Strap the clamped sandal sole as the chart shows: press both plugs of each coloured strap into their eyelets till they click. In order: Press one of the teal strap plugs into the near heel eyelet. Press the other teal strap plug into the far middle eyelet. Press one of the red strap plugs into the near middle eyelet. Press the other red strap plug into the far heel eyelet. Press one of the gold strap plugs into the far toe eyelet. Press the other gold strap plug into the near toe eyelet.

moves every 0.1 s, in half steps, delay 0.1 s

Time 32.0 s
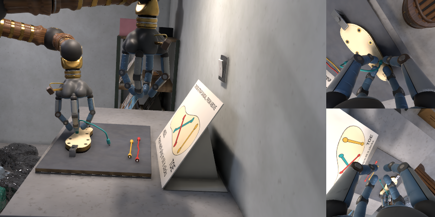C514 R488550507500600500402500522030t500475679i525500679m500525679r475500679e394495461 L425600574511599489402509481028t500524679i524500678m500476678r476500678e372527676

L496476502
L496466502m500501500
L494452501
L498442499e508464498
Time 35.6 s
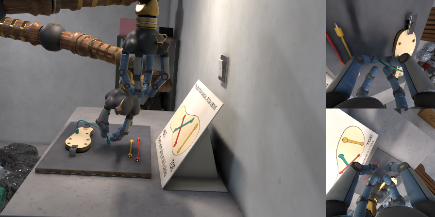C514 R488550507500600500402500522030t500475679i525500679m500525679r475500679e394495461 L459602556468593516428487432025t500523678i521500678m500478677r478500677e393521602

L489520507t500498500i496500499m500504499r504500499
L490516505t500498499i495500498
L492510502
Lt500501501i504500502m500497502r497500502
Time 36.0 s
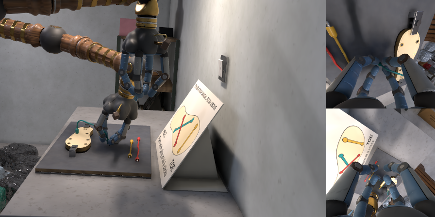C514 R488550507500600500402500522030t500475679i525500679m500525679r475500679e394495461 L457605557468594515428487432020t500521677i518500677m500481677r481500677e393523604

Lt500501500i501500500m500499500r499500500
Lt500501501i502500502m500498502r498500502
Lt500497501i498500501m500503501r503500501
hold
Lt500496500i496500500m500505500r505500500
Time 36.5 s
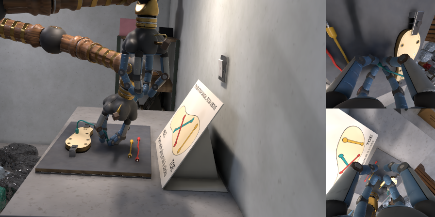C514 R488550507500600500402500522030t500475679i525500679m500525679r475500679e394495461 L457606557468594515428487432020t500520679i519500679m500480679r480500679e393523604

Lt500495500i495500500m500505500r505500500
Lt500495500m500505500r505500500
Lt500495500i495500500m500506500r505500500
L495498504i500499500m500501500r506500500
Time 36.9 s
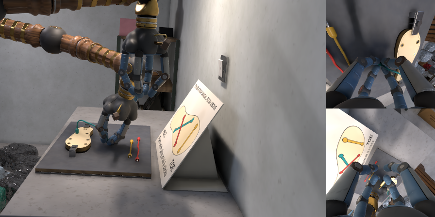C514 R488550507500600500402500522030t500475679i525500679m500525679r475500679e394495461 L457606557468594515428487432011t500516679i516500679m500485679r485500679e393523604

Lt500496498i494500497m500506497r506500497
Lt500494497i491500496m500510495r509500495
Li492500497m500509496r507500496
Lt500496498m500507496
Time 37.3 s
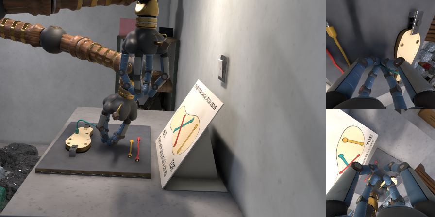C514 R488550507500600500402500522030t500475679i525500679m500525679r475500679e394495461 L457605557468594515428487432009t500514679i515500679m500486680r487500680e393523604

Lm500508496
Lt500495498i493500496
Li492500496m500509496r508500496
Lt500493497i490500495m500511495r510500495
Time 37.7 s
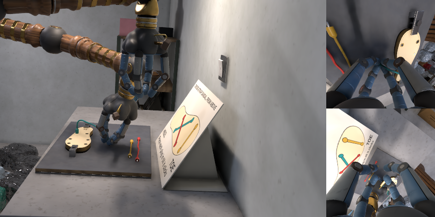C514 R488550507500600500402500522030t500475679i525500679m500525679r475500679e394495461 L457605557468594515428487432009t500514679i514500680m500486680r486500680e393523604

L492494502498502499500t500491495i486500493m500514492r514500492
L485486502497508501500t500490494i486500492m500515491
L475474503496516500500r515500492
L466464502492522497500
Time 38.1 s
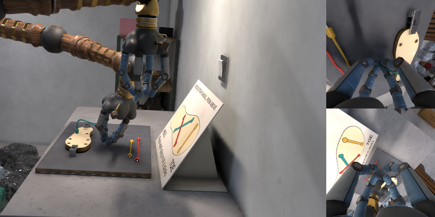C514 R488550507500600500402500522030t500475679i525500679m500525679r475500679e394495461 L456604557469594516426486434007t500513679i514500680m500487680r487500680e393523607

L461460502489526498500
L458462503490528501500e500482542
L454472502490530501500
L450484502488530500500
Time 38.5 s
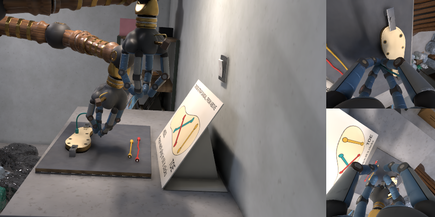C514 R488550507500600500402500522030t500475679i525500679m500525679r475500679e394495461 L447596557474595515413484453007t500513679i513500679m500487680r487500680e393518624

L452498501490528501500
L458504503493524500500
L473506502494516501500
L487504502
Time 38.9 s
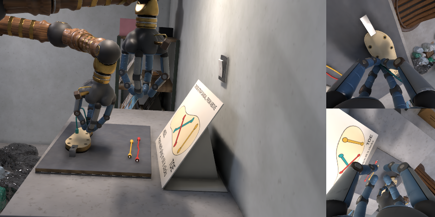C514 R488550507500600500402500522030t500475679i525500679m500525679r475500679e394495461 L439595557478597514406483471007t500513679i513500679m500487680r487500680e392519631

L494502501499502502500
hold
hold
hold
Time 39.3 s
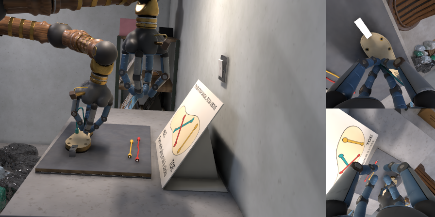C514 R488550507500600500402500522030t500475679i525500679m500525679r475500679e394495461 L438596557478597513405481475007t500513679i513500679m500487680r487500680e392520632

hold
L503506499505500508500
L509512496509500515500
L506516494510500514500
L502514497509500508500
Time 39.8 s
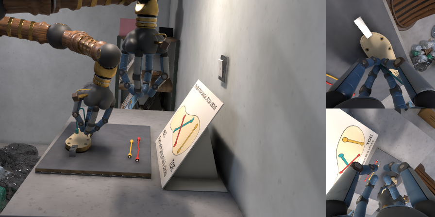C514 R488550507500600500402500522030t500475679i525500679m500525679r475500679e394495461 L439598557472594517406476474007t500513679i513500679m500487680r487500680e393521626

L499510497
L498506499500500500500
L500504500498500496500e501500491
L503502499497500493500e500496500
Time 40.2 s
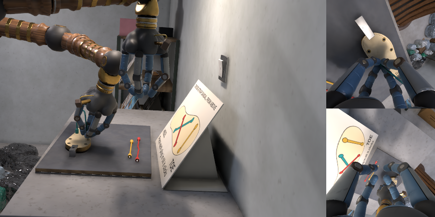C514 R488550507500600500402500522030t500475679i525500679m500525679r475500679e394495461 L439600556468592520407474473007t500513679i513500679m500487680r487500680e393522621

L500502500491500485500e498502529
L496504502484500476500
L497506505484500476500
L496508502487500480500
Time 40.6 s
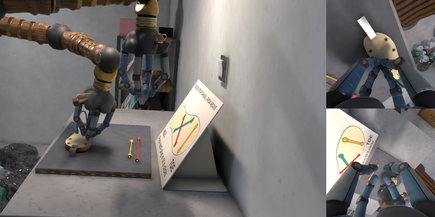C514 R487550507500600500402500522030t500475679i525500679m500525679r475500679e394494461 L440601556480597513405484475006t500513679i513501679m500488679r487500680e392522632

L500512500491500488500
L503514499
L503516499
L504518498e499504497
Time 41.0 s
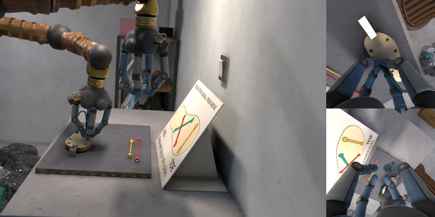C514 R487550507500600500402500522030t500475679i525500679m500525679r475500679e394495461 L439601556487599509404489476006t500513679i513501679m500488679r487500680e391523636

L504512498
L504510498
L500512500
L496512502
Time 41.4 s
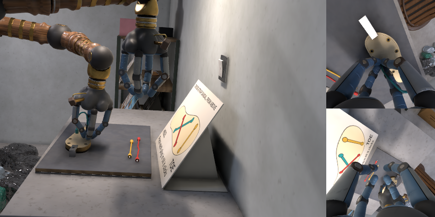C514 R487550507500600500402500522030t500475679i525500679m500525679r475500679e394495461 L440602556486599509404489476006t500514679i513501679m500488679r487501680e391522635

L492512505
L490512505498500499500
L493512503
L497512501
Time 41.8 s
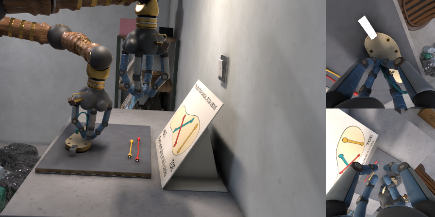C514 R488550507500600500402500522030t500475679i525500679m500525679r475500679e394495461 L439602556487599509404489476006t500512678i513500679m500487679r487499680e391522637

hold
hold
hold
Rt500497500i503500500m500503500r497500500 L497510501t500492496i487500493m500514493r514501492
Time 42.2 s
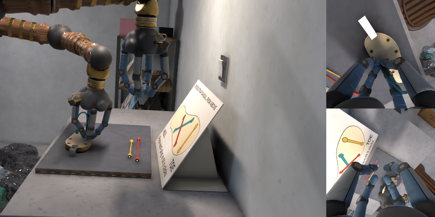C514 R487550507500600500402500522030t500475679i525500679m500525679r475500679e394495461 L439602556487599509404489476006t500513678i513500679m500487679r487499680e391522636

R496498502t500496500i504500500m500504500r496500500 L497506501t500497497i493500495m500508495r508501494
L497502501t500505499i503500498m500497498r497500497
L497496501t500511500i511500499m500489499r489500499
L497492501t500511501i512500500m500488500r488500500
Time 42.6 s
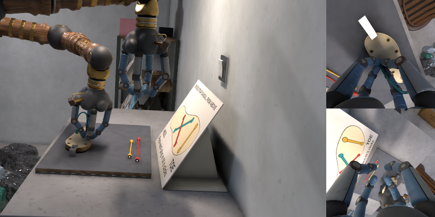C514 R488550507500600500402500522037t500471679i528500679m500528679r472500679e394495461 L440602556486599509404489476010t500515677i515500678m500486678r485500678e391522636

L497488501m500490501
L499484502i504500501m500496501r496500501
L499480502i501500501
L500474500
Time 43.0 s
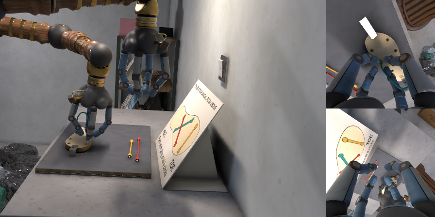C514 R487550507500600500402500522038t500471679i529500679m500528679r472500679e394495460 L440600556487599509404489476030t500525679i525500678m500475679r475500678e391522637

L501464498
L502450501e504470493
L505440503500498500500t500499500i499500500m500501500r502500500
L523452512499490497500t500497499i495500498m500505498r504500498
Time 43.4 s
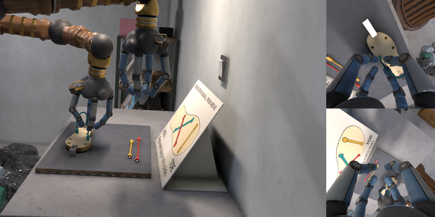C514 R488550507500600500402500522038t500471679i529500679m500528679r472500679e394495461 L441591556487599508404490475030t500525679i525500679m500475679r475500679e391517637

L542472524498482496500t500499500i499500500m500501500r501500500
L562498536497474493500t500498499i495500498m500504498r504500498
L580516542498468492500t500501501i501500501m500498501r499500501e502508489
L588524545498466492500e502510482
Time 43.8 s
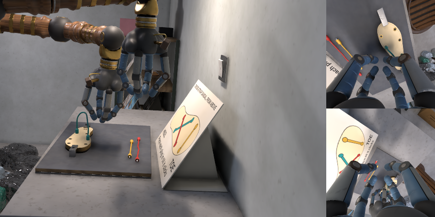C514 R487550507500600500402500522038t500471679i529500679m500528679r472500679e394495461 L452587561489599505409492460025t500523678i521500678m500479678r478500678e391514638

L588524545497466489500t500501501e503512480
L586524546498466487500e504514474
L585524545498468487500e503514469
L573526538497472489500
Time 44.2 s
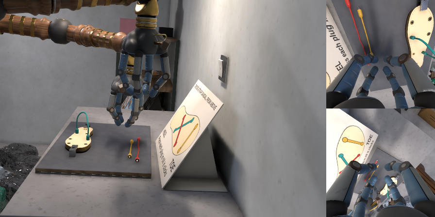C514 R487550507500600500402500522038t500471679i529500679m500528679r472500679e394495460 L473592571494600501422496438028t500524679i523500679m500476679r477500679e392516634

L558528531499476490500
L533524518500486493500
L512516507501494494500
L501506503
